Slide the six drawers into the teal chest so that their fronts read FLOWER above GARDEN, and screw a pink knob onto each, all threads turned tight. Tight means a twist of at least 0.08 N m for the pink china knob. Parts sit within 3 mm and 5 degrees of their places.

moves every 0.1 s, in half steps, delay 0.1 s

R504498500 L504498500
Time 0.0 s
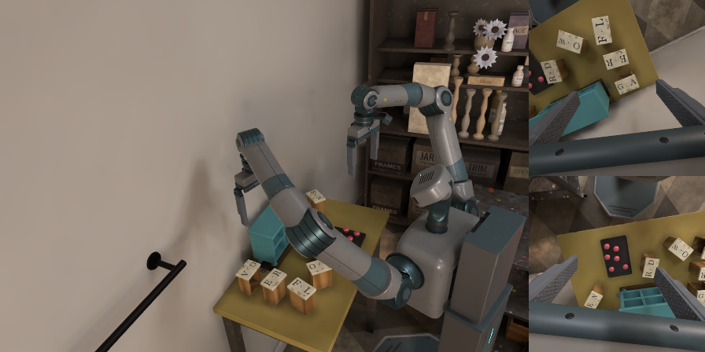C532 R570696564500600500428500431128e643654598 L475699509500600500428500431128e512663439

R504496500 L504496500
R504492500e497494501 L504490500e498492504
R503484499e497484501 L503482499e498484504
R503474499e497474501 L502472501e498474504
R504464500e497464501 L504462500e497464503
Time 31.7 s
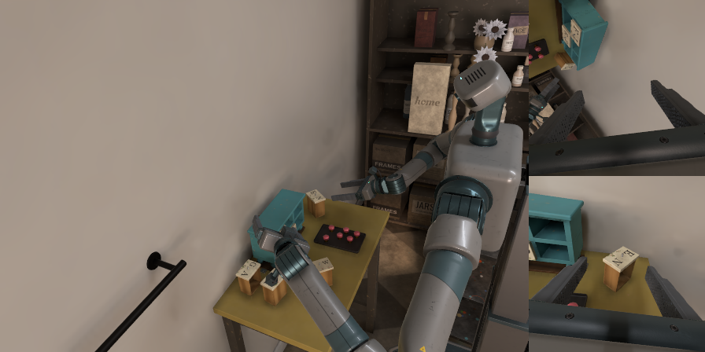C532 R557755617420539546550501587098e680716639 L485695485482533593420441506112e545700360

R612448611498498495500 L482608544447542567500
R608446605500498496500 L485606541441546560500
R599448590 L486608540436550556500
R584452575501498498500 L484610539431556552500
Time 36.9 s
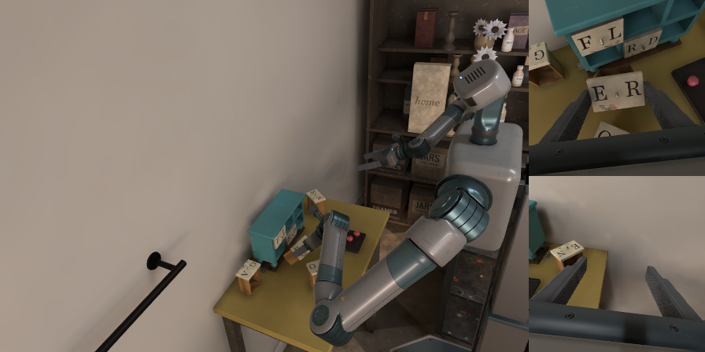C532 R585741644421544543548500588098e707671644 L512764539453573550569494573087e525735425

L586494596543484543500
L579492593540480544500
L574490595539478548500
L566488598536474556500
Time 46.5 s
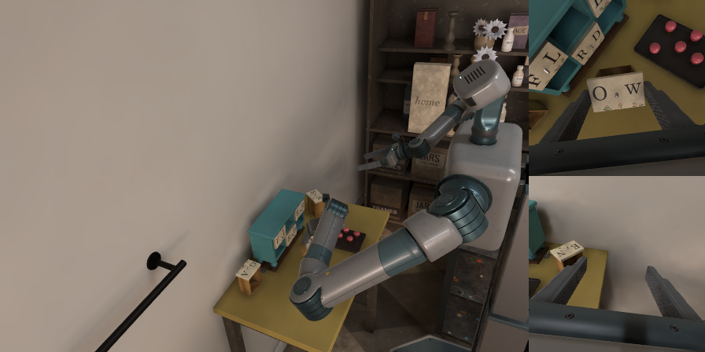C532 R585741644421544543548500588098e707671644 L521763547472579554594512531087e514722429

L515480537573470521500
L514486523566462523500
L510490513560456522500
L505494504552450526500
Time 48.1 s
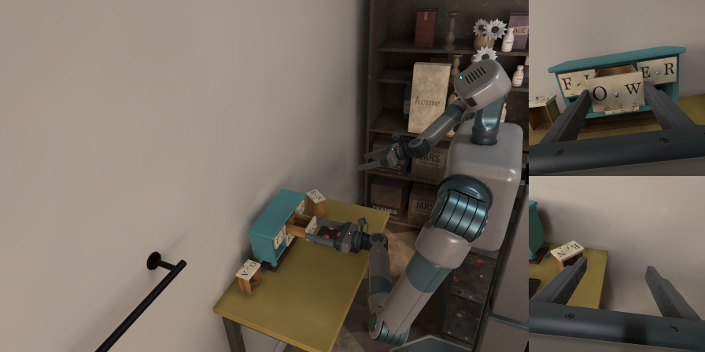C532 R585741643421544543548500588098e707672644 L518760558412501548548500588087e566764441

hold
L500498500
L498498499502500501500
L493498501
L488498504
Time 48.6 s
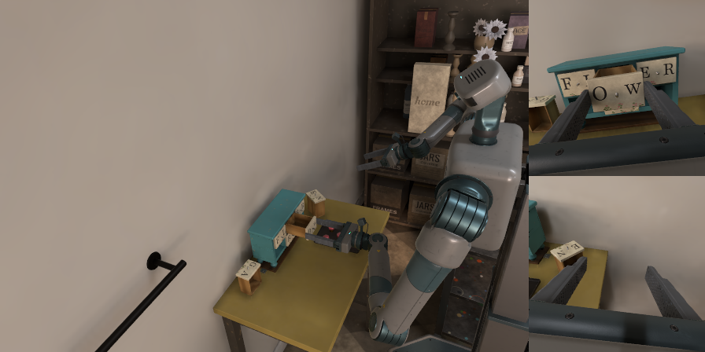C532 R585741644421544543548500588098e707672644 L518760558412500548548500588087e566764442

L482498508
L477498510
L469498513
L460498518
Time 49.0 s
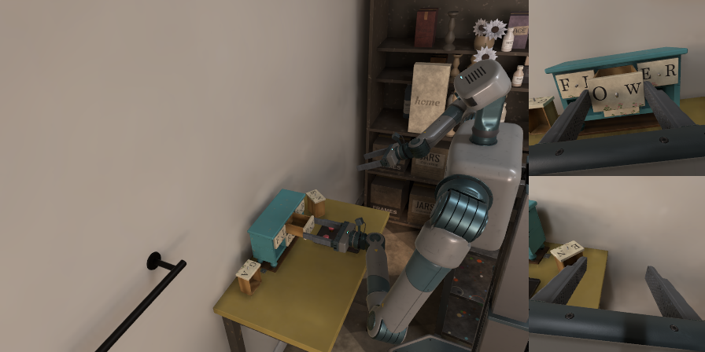C532 R585741644421544543548500588098e707672644 L514760560412500548548500588087e564763443

L452498523
L446498526
L448498526
L452496523
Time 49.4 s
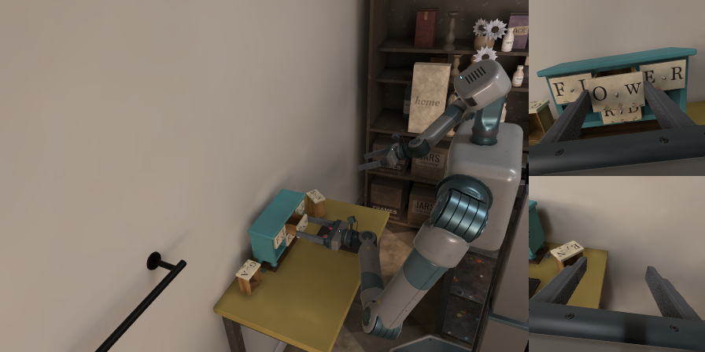C532 R585741644421544543548500588098e707672644 L506760565412500548548500588087e560762447

L460496518
L471496514
L479498509
L487498505500500500511
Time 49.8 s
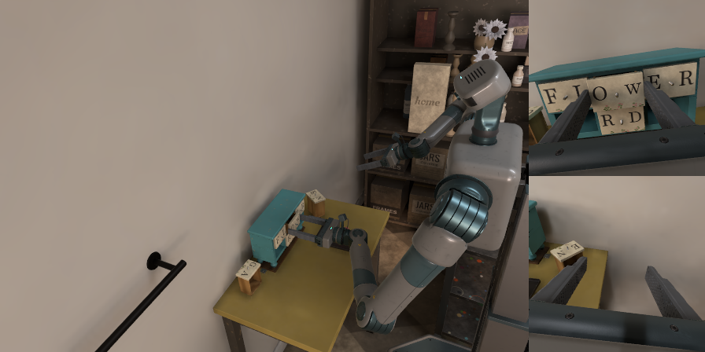C532 R585741644421544543548500588098e707672644 L500760568412500548548500588087e557760450

hold
hold
hold
L502498496
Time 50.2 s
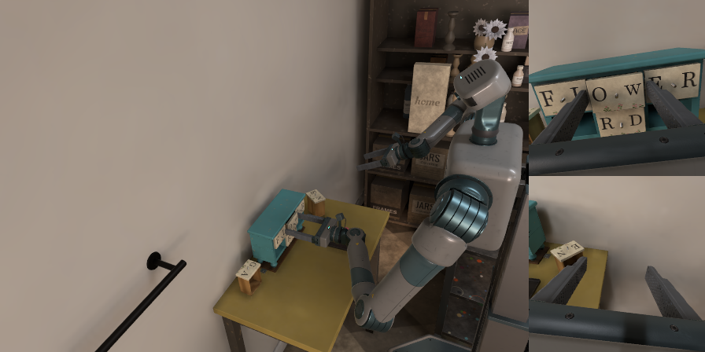C532 R585741644421544543548500588098e707672644 L499760568412500548548500588098e557760451

L507498492
L515498489e500500494
L518498488
hold
hold
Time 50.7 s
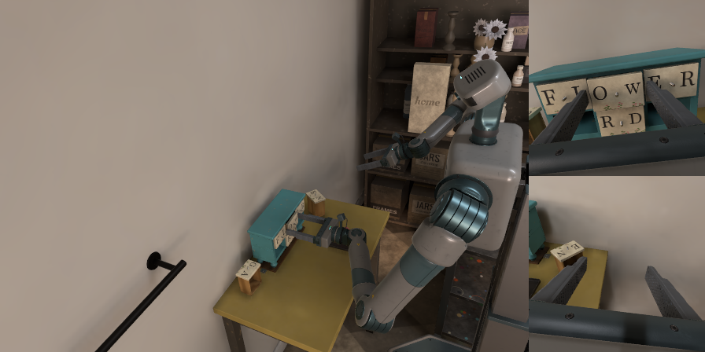C532 R585741644421544543548500588098e707671644 L501760567412500548548500588098e557760450

hold
L502498496500500500460
L502498496500500500460
L502498496500500500460
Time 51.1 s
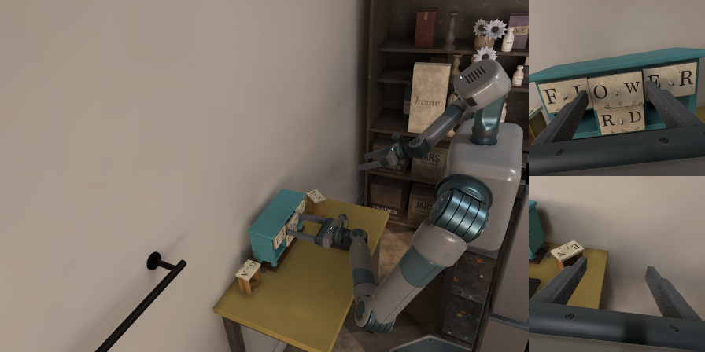C532 R585741644421544543548500588098e707672644 L501760567412500548548500588075e557760449

L501498498500500500488
hold
L496498500
L490498503
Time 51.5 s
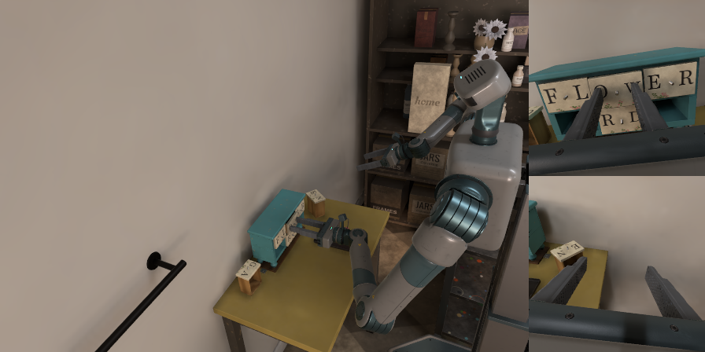C532 R585741644421544543548500588098e707672644 L501760567412500548548500588048e557760450

L488498504
L488498504
L490498503
L490498503
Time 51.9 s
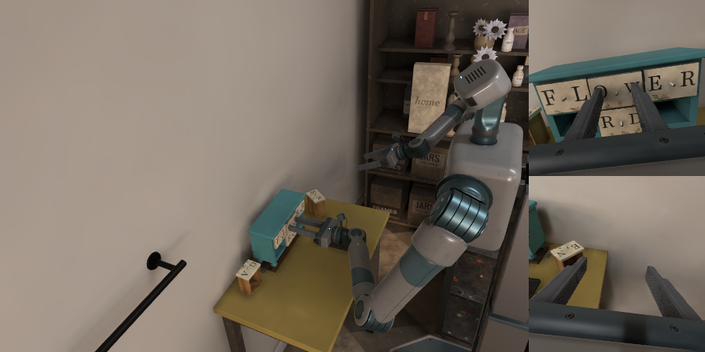C532 R585741644421544543548500588098e707672644 L500760568412500548548500588048e556760451

hold
L496498500
hold
hold
hold
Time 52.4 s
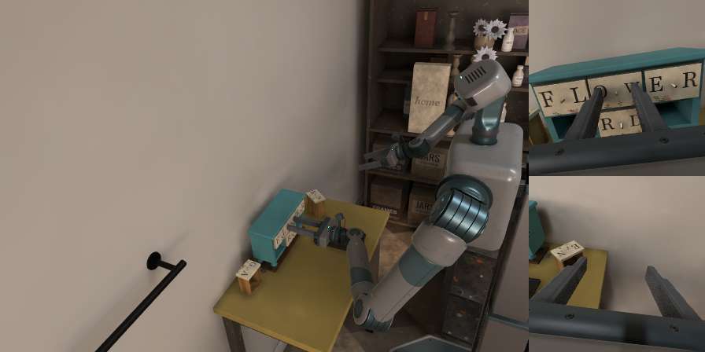C532 R585741643421544543548500588098e707672644 L499760568412500548548500588048e556759451

L512498492505500498500
L526496483514504493500
L546492467532514481500
L557486456548524468540
L550480451561536451540
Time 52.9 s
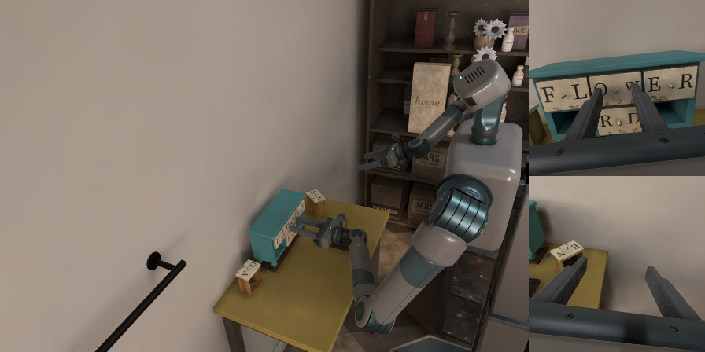C532 R585741644421544543548500588098e707672644 L503759566414501551551488585048e558761444

L534474453568542439540e477480376
L511468457568546428524
L496464462565548421500
L480458464559546414500
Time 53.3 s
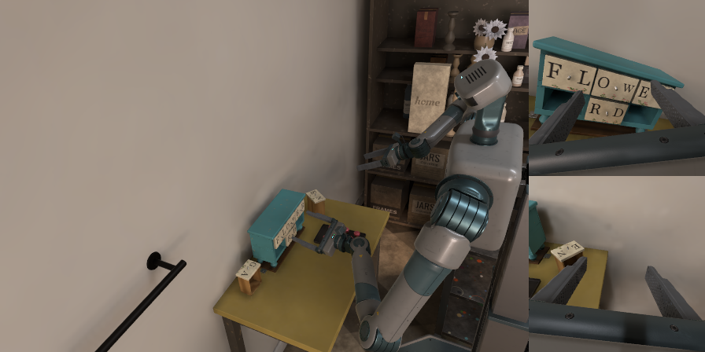C532 R585741643421544543548500588098e707672644 L508756559429506570555443560112e553756424

L469454464550540408500
L458450461542532403500
L449448462533524399500
L440450461523514397500
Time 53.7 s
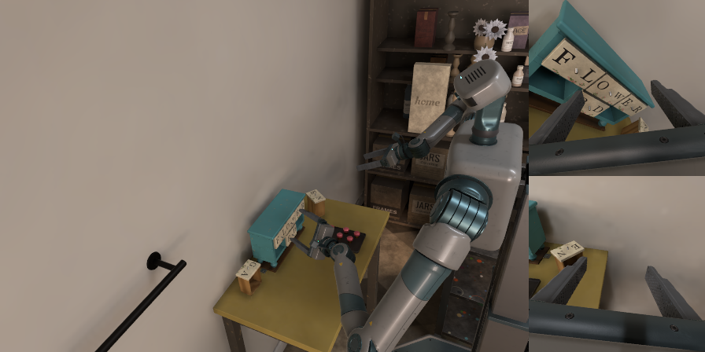C532 R585741643421544543548500588098e707671644 L502749553452515586525408530112e538742409

L432452459513502395500
L427454457504488394500
L421456455497476395500
L421460455492462397500
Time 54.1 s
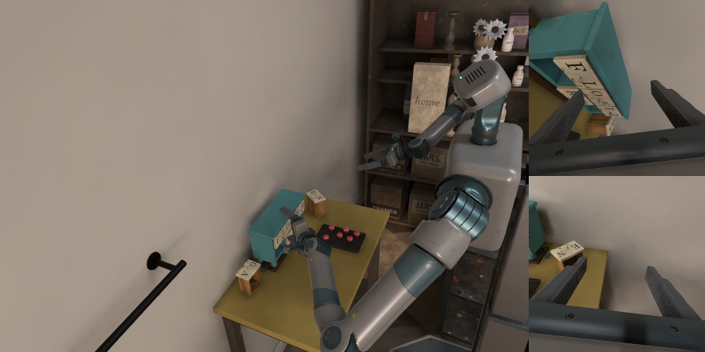C532 R585741644421544543548500588098e707671644 L489741547467535588463410522112e521720403

L422464453489452400500
L424468454485440405500e445428534
L426472455482432411500e450440549
L432476455480426416500
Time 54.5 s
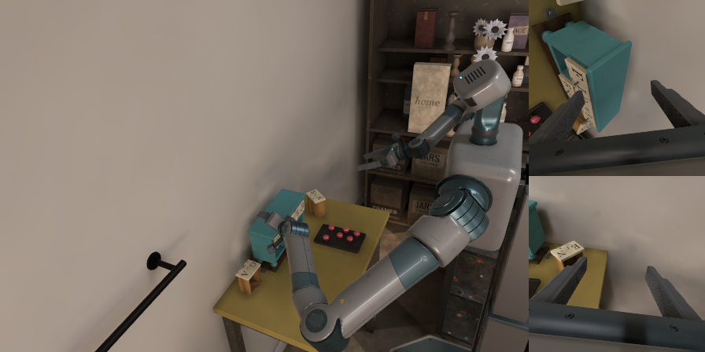C532 R585741643421544543548500588098e707671644 L477736540468556576421439511112e512707407

L435482454478420422500
L437488453477416428500
L441496454475412434500
L446504452472408437500
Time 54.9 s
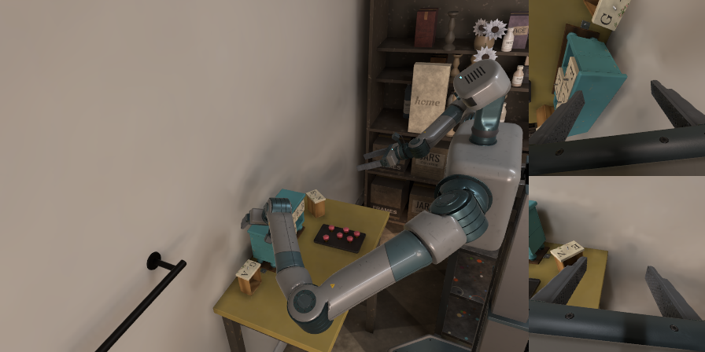C532 R585741644421544543548500588098e707671644 L466734534469578554405478477112e505701419

L451514452468408440500
L456536450463410442500
L462558450460418445500
L471592454461432452500
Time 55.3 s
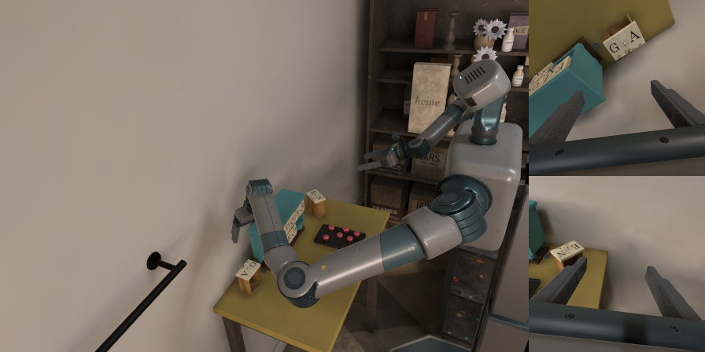C532 R585741644421544543548500588098e707671644 L457739526481596520428501430112e501696436

L481616462466450460500
L490622472475468472500
L497610481483482482500
L501584487
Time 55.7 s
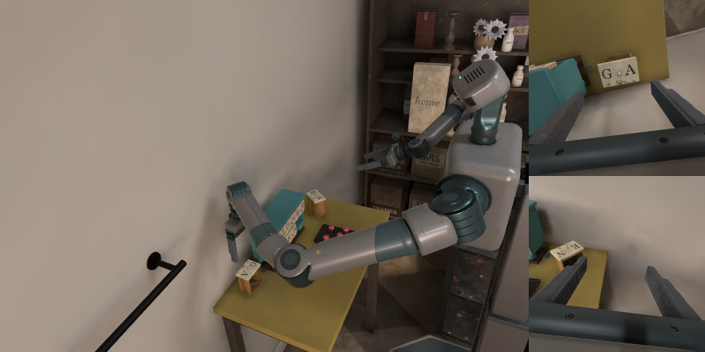C532 R585741644421544543548500588098e707671644 L454755521497600503446501416112e502699449

L501556492497496497500e507516516
L502532496
L502514496
hold
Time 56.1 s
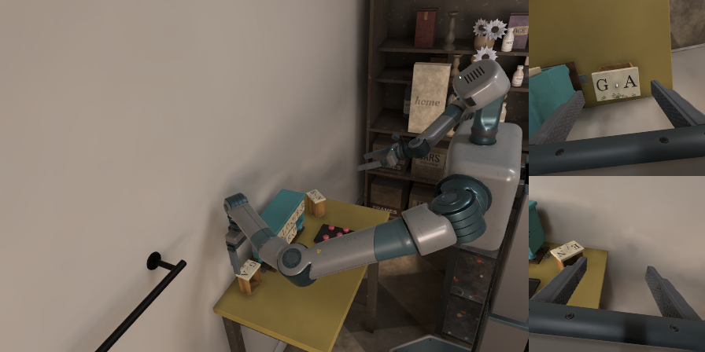C532 R585741643421544543548500588098e707671644 L454765520500600500448500415112e503701450

hold
hold
L501516498
L501534498
L503548499500502500500
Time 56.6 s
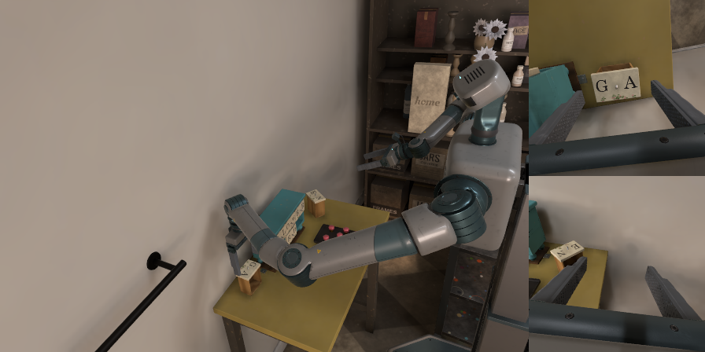C532 R585741644421544543548500588098e707671644 L454767521500600500448500415112e503702450

L501548498
L501536498
L502524496
L503512497
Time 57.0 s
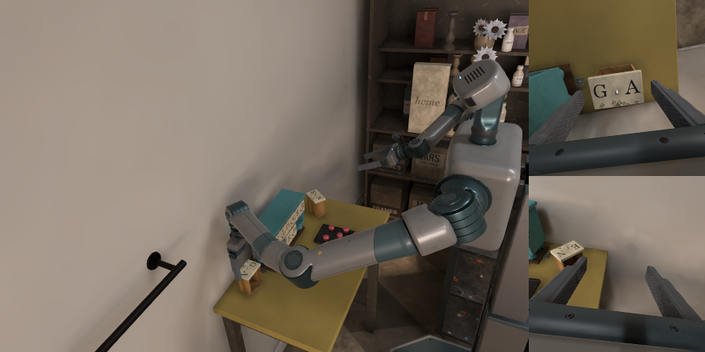C532 R585741644421544543548500588098e707671644 L454773521500600500447500415112e505705451

L502504496500500500460
L501500498500500500460
L501498498500500500460
L501498498500500500490
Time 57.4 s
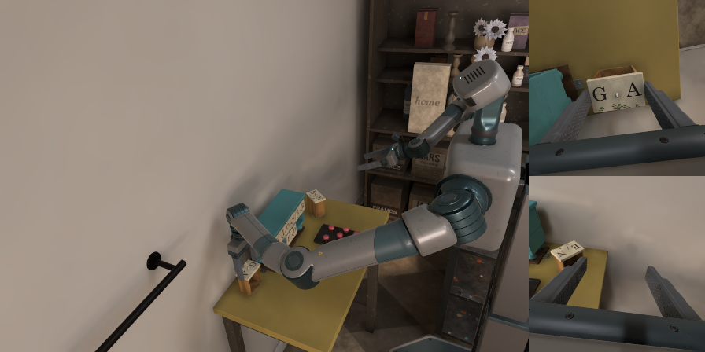C532 R585741644421544543548500588098e707671644 L454774521500600500447500415087e505705452

L501496498502500501490
L501486498503500503490
L502472496504502506500
L506452491507514516500
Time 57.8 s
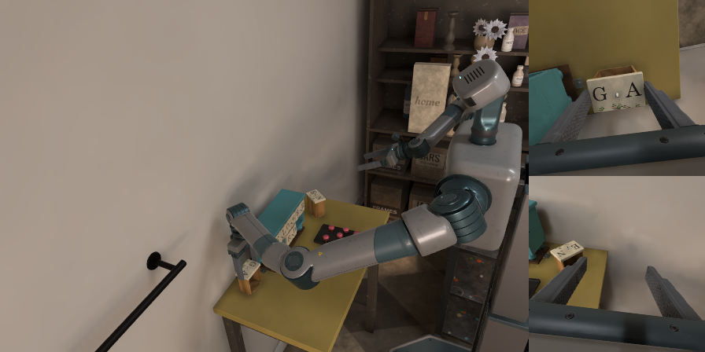C532 R585741644421544543548500588098e707671644 L454772521498600501447500415087e505705450

L513440484512530524500
L522442477517552537500
L534452471520568547500e514506355
L544468466519582555500e526508342
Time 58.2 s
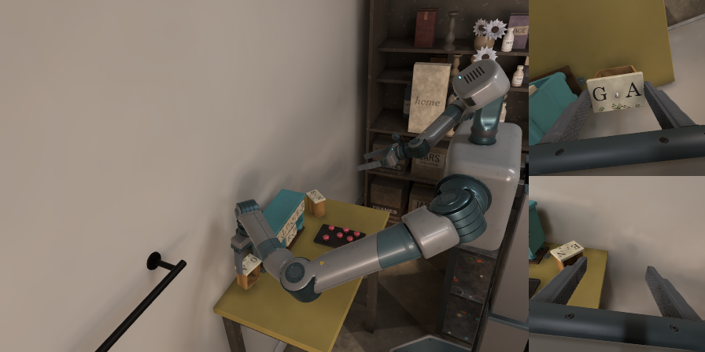C532 R585741643421544543548500588098e707671644 L457764517478597513426493433087e505706433

L552478467516586561500e535504339
L560490468512588565500
L565496473509588568500
L571502475505586571500
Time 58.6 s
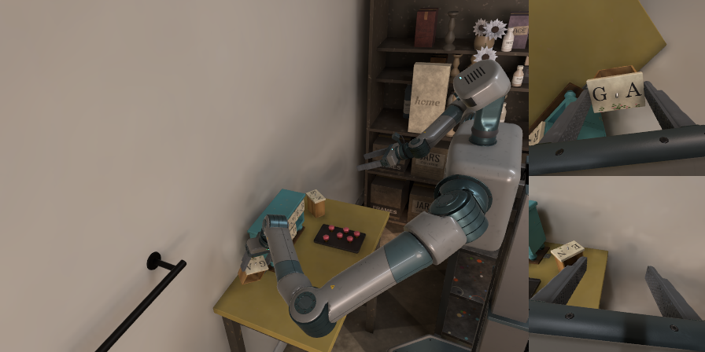C532 R585741643421544543548500588098e707671644 L465762513459585533411469468087e511706408

L574502478503582577500
L575504481500576580500
L578506484497568581500
L576508488495560582500
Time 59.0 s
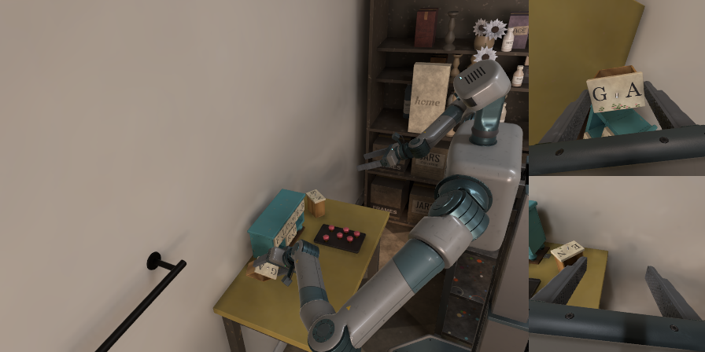C532 R585741643421544543548500588098e707671644 L476763510445563554426433504087e522709389

L573510491492550583500
L571508496489542584500
L569508500485536585500
L571510507482528588500
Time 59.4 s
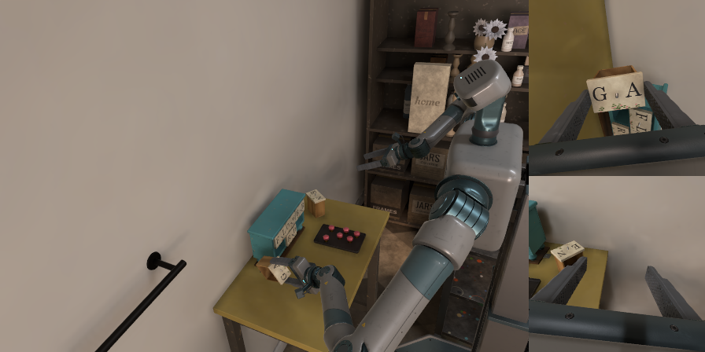C532 R585741643421544543548500588098e707671644 L488765509436537568473407525087e533717381

L571512512475522593500e558576511
L574516519469514597500e554586531
L573516528461506601500
L570518541452496597500
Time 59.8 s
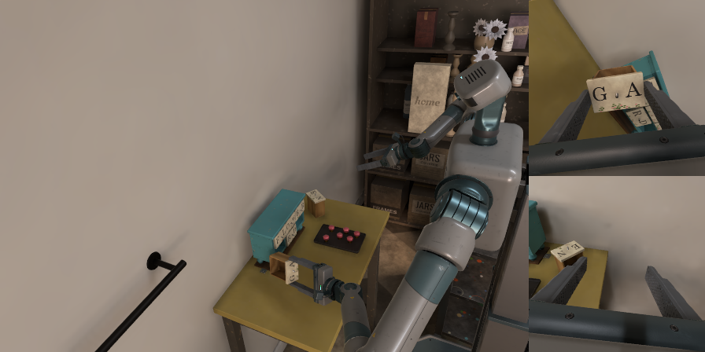C532 R585741643421544543548500588098e707671644 L499769512429512569526413542087e542730384

L563518552443488593500
L553522565432480582500
L544524576423476572500e531592625
L528524589420474563500e523582639
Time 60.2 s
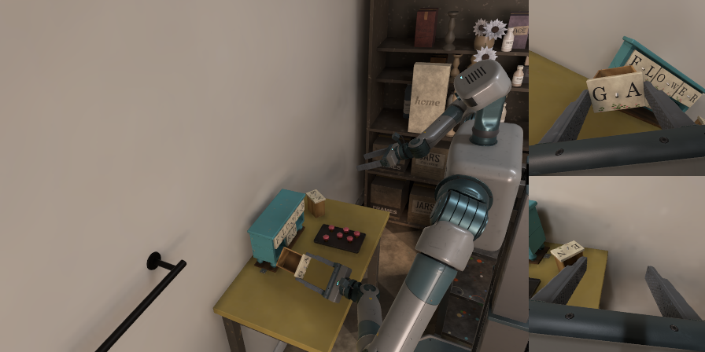C532 R585741643421544543548500588098e707672644 L508773523419501559552454572087e549746400

L513522594422474554500e516568645
L498516584433480542500e508546624
L490510563449486529500
L487504536470492516500
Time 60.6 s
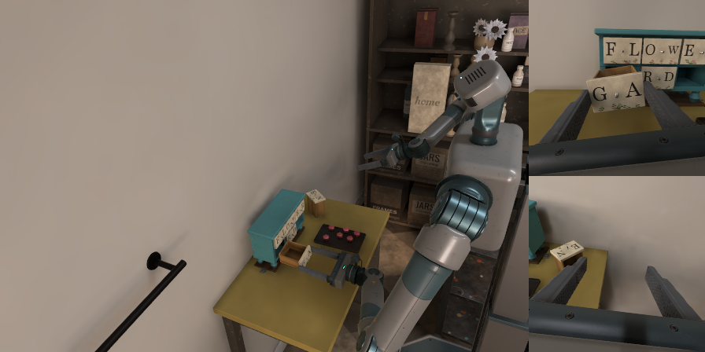C532 R585741644421544543548500588098e707672644 L508776536413500549549494587087e551755420

L491500518484496508500
L493500506
L497498501
hold
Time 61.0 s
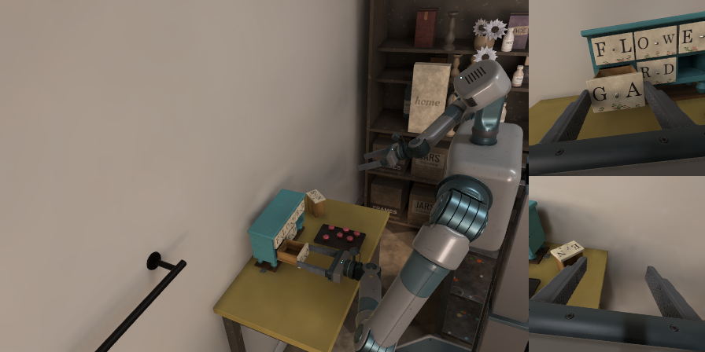C532 R585741644421544543548500588098e707672644 L507776537412500548548500588087e551755424

hold
L500496500499500502500
L497496503
L492496503
L487498505
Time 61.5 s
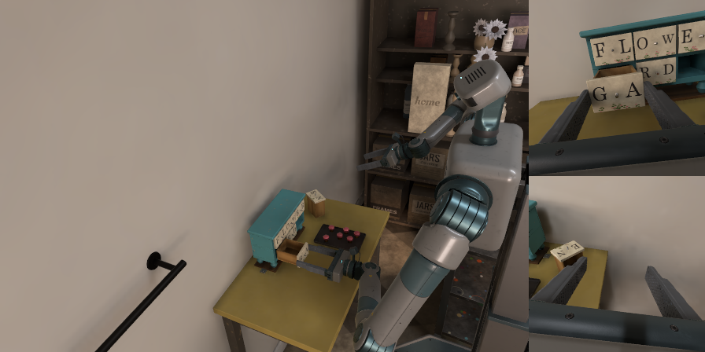C532 R585741644421544543548500588098e707672644 L506776538412500548548501588087e551755424

L482498508
L477498510
L470498516
L462498519
